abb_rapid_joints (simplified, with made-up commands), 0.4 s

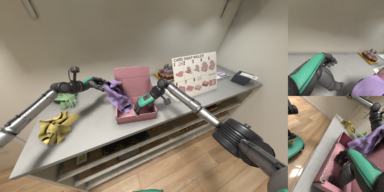R joints 57 25 -48 76 82 -80 -63, 527 -56 17, 1 1 -100, -11 99 1, 50, tips 15 14 124, 21 79 125, 4 79 125, -12 80 122, -28 82 109. L joints 49 45 -37 85 74 -38 46, 664 175 136, 19 -79 -58, -98 -22 -2, 67, tips 15 -5 125, 21 -88 126, 4 -88 125, -12 -89 122, -28 -90 109. Torso joints 231. Base. Head -6 33. Camera 147 -9 490, 75 -8 -66, -10 -99 1
T_ROB_R: MoveAbsJ [56.9,25.1,-48.4,76.4,81.7,-79.6,-62.6], v10, fine, tool0;
T_ROB_R: g_MoveTo 50.1;
T_ROB_R: Set_thumb [15.0,14.3,123.9];
T_ROB_R: Set_index [21.1,79.4,125.2];
T_ROB_R: Set_middle [4.1,79.5,125.0];
T_ROB_R: Set_ring [-12.5,80.1,122.0];
T_ROB_R: Set_little [-27.9,81.9,109.1];
T_ROB_L: MoveAbsJ [48.9,44.6,-36.8,85.1,74.1,-38.0,45.6], v10, fine, tool0;
T_ROB_L: g_MoveTo 67.4;
T_ROB_L: Set_thumb [15.2,-5.4,125.0];
T_ROB_L: Set_index [21.2,-87.6,125.7];
T_ROB_L: Set_middle [4.0,-88.0,125.5];
T_ROB_L: Set_ring [-12.3,-89.0,121.5];
T_ROB_L: Set_little [-27.6,-90.3,108.8];
Set_torso [231.1];
Set_base [0.0,0.0,0.0];
Set_head [-5.8,33.2];

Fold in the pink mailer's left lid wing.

T_ROB_R: MoveAbsJ [56.4,24.8,-48.9,75.4,81.1,-78.9,-63.4], v20, fine, tool0;
T_ROB_R: g_MoveTo 50.0;
T_ROB_R: Set_thumb [14.0,16.2,124.9];
T_ROB_R: Set_index [21.1,82.2,125.4];
T_ROB_R: Set_middle [3.8,78.9,125.3];
T_ROB_R: Set_ring [-12.5,80.7,122.0];
T_ROB_R: Set_little [-27.8,81.8,109.1];
T_ROB_L: MoveAbsJ [45.4,46.8,-36.7,93.3,73.8,-38.3,47.4], v150, fine, tool0;
T_ROB_L: g_MoveTo 67.7;
T_ROB_L: Set_thumb [15.4,-5.0,125.0];
T_ROB_L: Set_index [21.2,-88.5,126.0];
T_ROB_L: Set_middle [4.1,-88.2,125.5];
T_ROB_L: Set_ring [-12.4,-88.8,121.5];
T_ROB_L: Set_little [-27.6,-91.0,108.9];
Set_head [-5.7,33.2];
